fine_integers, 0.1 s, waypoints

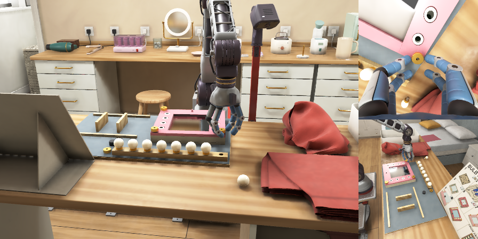R 758 71 868, 0 1 -100, -52 85 0, 28, tips 18 -22 146, 18 22 147, -18 21 146, -18 -21 146. Base. Camera 1786 86 1314, -92 -15 -37, -15 99 -2
75757,7054,86774,-8555,30203,72,2798,1823,-2211,14650,1842,2187,14650,-1842,2131,14618,-1842,-2126,14612,0,0,0

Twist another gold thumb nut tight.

74737,7824,86727,-18575,25346,41,2751,1819,-2194,14646,1842,2212,14659,-1842,2074,14604,-1842,-2156,14621,-6,8,4
